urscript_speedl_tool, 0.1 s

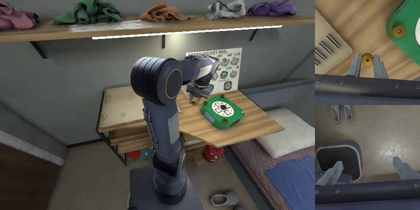R 420 467 -350, 0 100 0, 20 0 -98, 110. L 207 430 420, -1 100 0, 87 1 -50, 24. Base. Head 78 47. Camera 1309, 0 73 68, 100 0 0

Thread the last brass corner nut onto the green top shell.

speedl(in_tool([0.000, 0.000, 0.000, 0.00, 0.00, 0.00]), a=5) # right
rq_move(0) # right
speedl(in_tool([0.066, 0.217, -0.034, 0.00, 0.01, -0.62]), a=5) # left
rq_move(254) # left
set_base([0.000, 0.000, 0.00])
set_head([0.00, 0.00])
